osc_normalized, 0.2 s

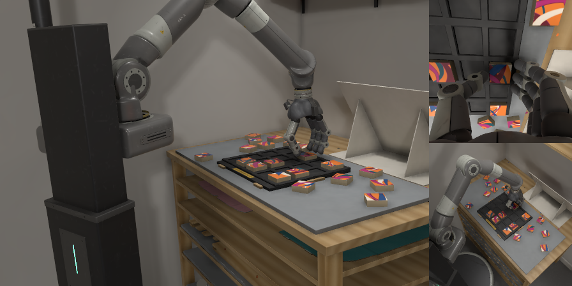R 601 -264 61, 3 -3 -100, 90 -43 4, 52, tips 0 -39 176, 30 36 178, 0 37 178, -30 36 178. Base. Camera -777 -997 482, 75 62 -24, 62 -78 -6

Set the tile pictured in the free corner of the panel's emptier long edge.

[0.063, 0.060, 0.104, 0.000, 0.000, 0.000, 0.27, 0.000, 0.000, 0.000, 0.000, 0.007, 0.000, 0.000, 0.007, 0.000, 0.000, 0.008, 0.000, 0.000, 0.000, 0.000]
